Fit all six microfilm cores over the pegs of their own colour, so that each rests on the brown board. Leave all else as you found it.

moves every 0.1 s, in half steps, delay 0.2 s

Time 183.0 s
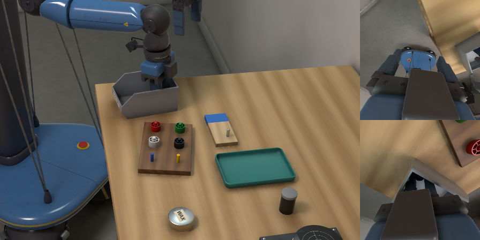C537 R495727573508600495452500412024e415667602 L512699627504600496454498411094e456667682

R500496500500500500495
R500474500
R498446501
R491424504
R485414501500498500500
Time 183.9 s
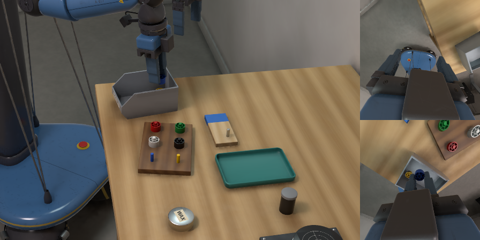C537 R492705567509599496460500408024e416667599 L512699627504600496454498411094e456667682

R496506411498466501500
R494506412498466501500
R492508413500468500500
R494510412499468498500
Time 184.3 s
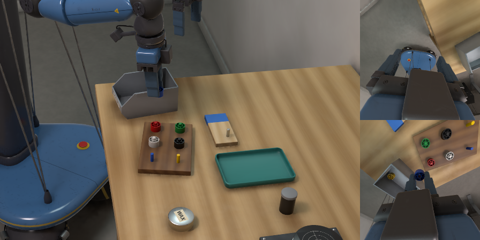C537 R491706548509600499484500401024e419663589 L512699627504600496454498411094e456667682

R496514411499466498500
R496514411499466498500
R494514412497468499500
R496512416497470499500
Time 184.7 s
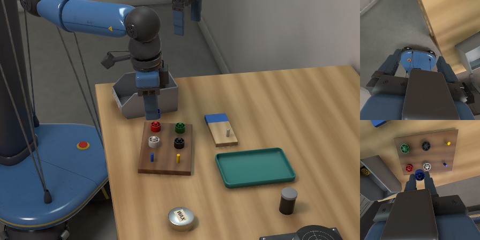C537 R490709528509600502510501401024e423656578 L512699627504600496454498411094e456667682

R496508431499474498500
R497506451500480500500
R497504475
hold
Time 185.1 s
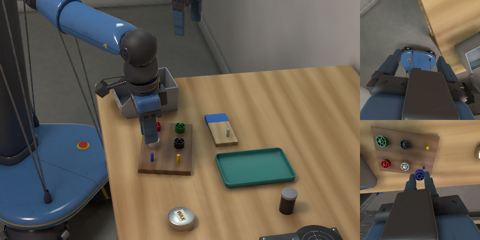C537 R489711512509599504530501404024e427646566 L512699627504600496454498411094e456667682

R500498500
hold
R500502500
R500514500
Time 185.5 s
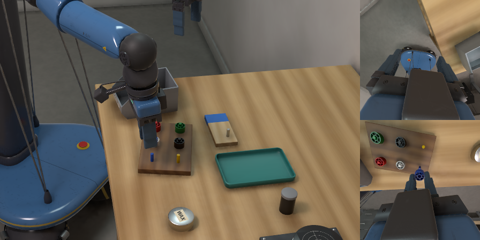C537 R489711511509600503530500405024e427645566 L512699627504600496454498411094e456667682

R500524500
R501526502499498498500
R501524502
R499518503500500500500
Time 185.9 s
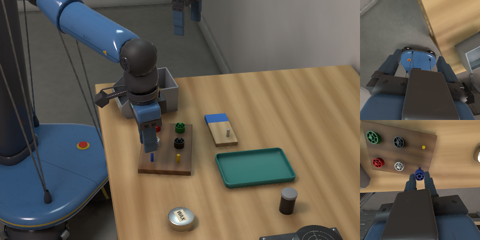C537 R489716511510599503531500405024e428644565 L512699627504600496454498411094e456667682

R500512500
R500514500
R500516500
R500524500
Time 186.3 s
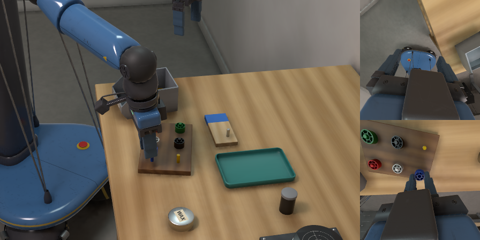C537 R489720512509600503531500405024e429643565 L512699627504600496454498411094e456667682

R500526500
R498516501
hold
hold
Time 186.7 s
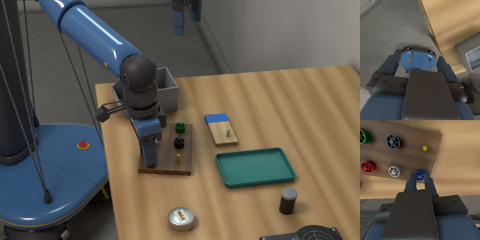C537 R489724512509599503531500405024e430641563 L512699627504600496454498411094e456667682

R500500500500500500510
R500500500500500500506
hold
hold
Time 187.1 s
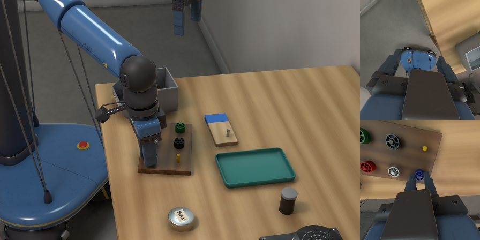C537 R489724512510599503531500405024e430641563 L512699627504600496454498411094e456667682

R500496500
R501472502
R500448509500498500500
R500442538502488499500
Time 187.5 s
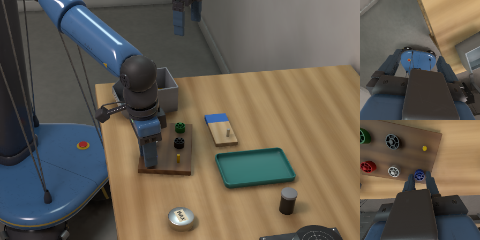C537 R489722512510599503531500405030e429642564 L512699627504600496454498411094e456667682

R501448568505476497500
R503456587505470497500
R504464593507468497497
R503472596507468497500
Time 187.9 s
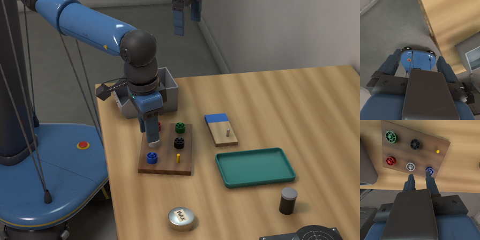C537 R490710524511599507545501411030e424653574 L512699627504600496454498411094e456667682

R502480594507468497500
R501490597508466494500
R502498598508466494500
R503502596508468494500
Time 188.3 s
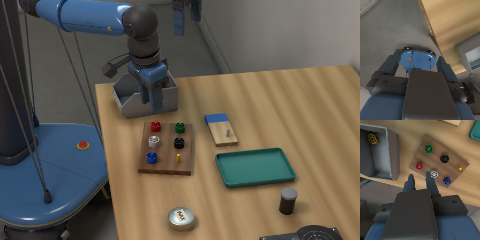C537 R490706545512598514565503424030e420660584 L512699627504600496454498411094e456667682

R503502596507468492500
R502502594507466490500
R503502591505468491500
R502500574506476493500
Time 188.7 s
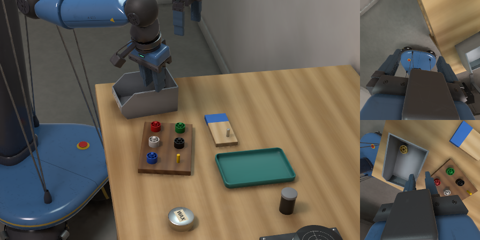C537 R491706566513597522582502443027e416665593 L512699627504600496454498411094e456667682

R501500555505482496500
R500500529503490496500
R500502509
hold
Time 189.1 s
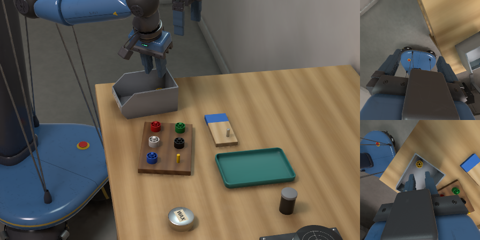C537 R491707578513596526590500456027e413667597 L512699627504600496454498411094e456667682

hold
hold
hold
R501522502
R503548501
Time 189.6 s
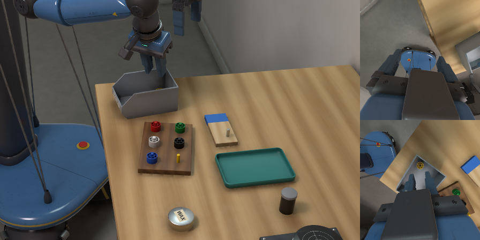C537 R491707578513596526590500455027e413667597 L512699627504600496454498411094e456667682

R503566501
R501572502
R499562503500498500500
R502544504
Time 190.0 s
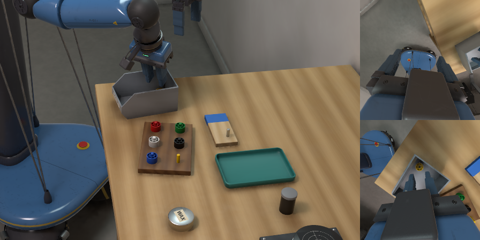C537 R492718579513595527590500456027e412668598 L512699627504600496454498411094e456667682

R505524511
R508510516
R506504513
hold
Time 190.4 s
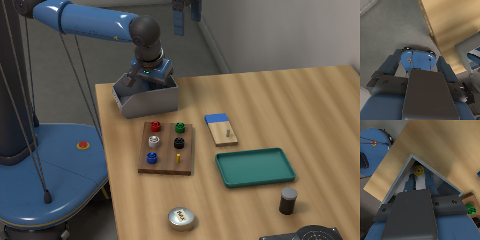C537 R493727580513595527590500456027e413668598 L512699627504600496454498411094e456667682

R500498500
R499498498500502500493
hold
hold
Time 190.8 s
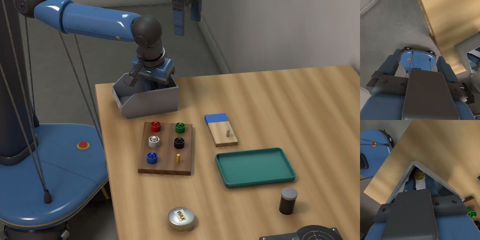C537 R493727581513595527590500456027e413668599 L512699627504600496454498411094e456667682

hold
hold
hold
R500500500500500500495
hold
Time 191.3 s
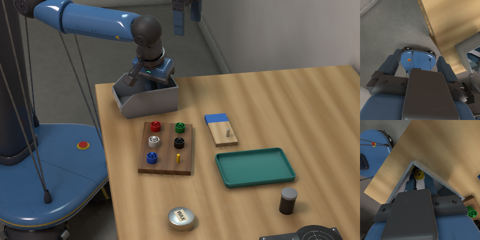C537 R493727581513595527590500456024e413668599 L512699627504600496454498411094e456667682

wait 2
R496470497
R494440492
R494418487
R494410483500502500500
R498428468499514503500
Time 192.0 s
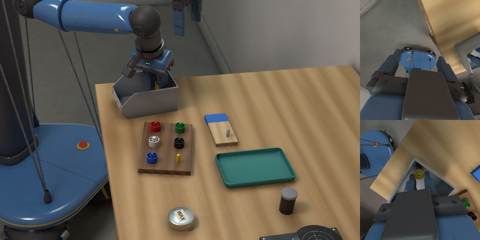C537 R493716580513596526590500455024e413668598 L512699627504600496454498411094e456667682

R506454451498526505500
R510478442496532506500
R510496442495534504500
R511502444497536504500
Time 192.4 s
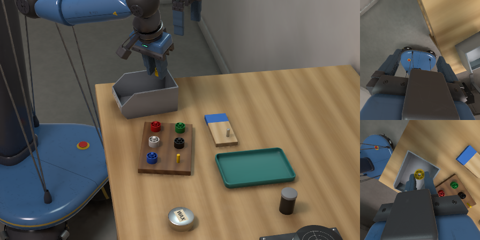C537 R493704570515596522581501441024e416665594 L512699627504600496454498411094e456667682

R509500445496536502500
R509502445496534502500
R511504444496534502500
R510504442496534502500
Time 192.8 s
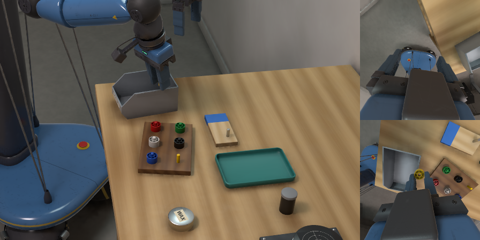C537 R496705558518597516562502422024e418663590 L512699627504600496454498411094e456667682

R509506443497536499500
R511508444497536499500
R509510445497534499500
R511508444497534499500
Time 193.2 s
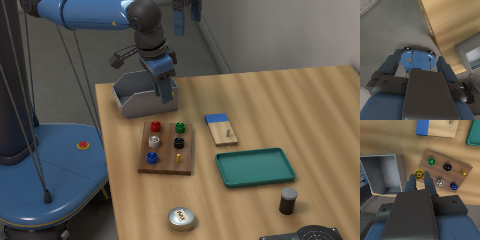C537 R498707545521597509538500408024e421660585 L512699627504600496454498411094e456667682

R509512445499534498500
R511512444498534496500
R510512442498536496500
R510510442498536496500
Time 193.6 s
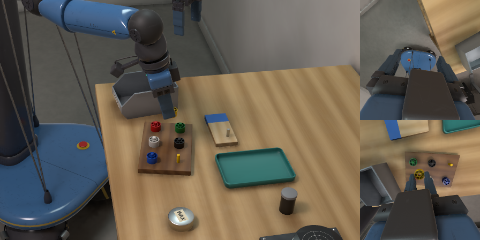C537 R500709532523597503513499401024e423656580 L512699627504600496454498411094e456667682

R509510445499534494500
R509512445499534494500
R510510447499532494500
R508508456500528496500
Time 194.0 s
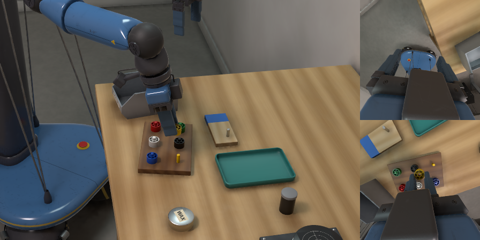C537 R503712520527596496486499401024e426651574 L512699627504600496454498411094e456667682

R504506467501520497500
R502502481499510498500
hold
hold
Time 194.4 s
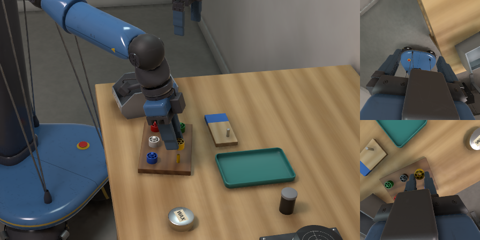C537 R504714512528596492471500404024e428647570 L512699627504600496454498411094e456667682

hold
R499514503
R499528503
R499524503
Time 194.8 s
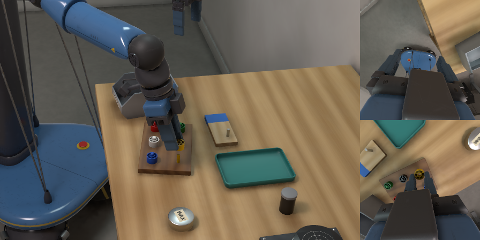C537 R504715512528596491471500404024e428647570 L512699627504600496454498411094e456667682

R500514500
R500510500
R498508501
R498506501
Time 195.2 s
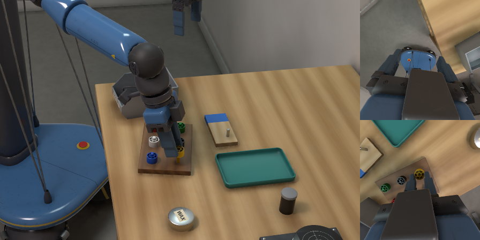C537 R504719512528596491471500404024e429646569 L512699627504600496454498411094e456667682

hold
hold
hold
R500510500
R500522500
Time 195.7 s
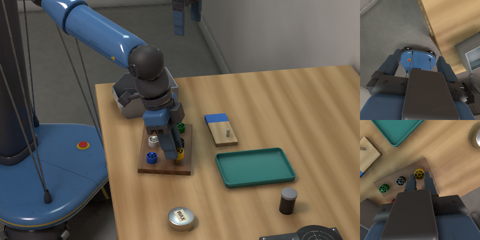C537 R504720512528596491471500404024e429646569 L512699627504600496454498411094e456667682

R500520500
R500512500500500500512
hold
hold
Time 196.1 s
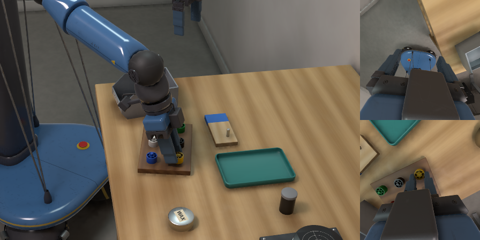C537 R504724512528596491471500404024e430644568 L512699627504600496454498411094e456667682

hold
R500494500500500500504
R499470503
R497442504500500500532
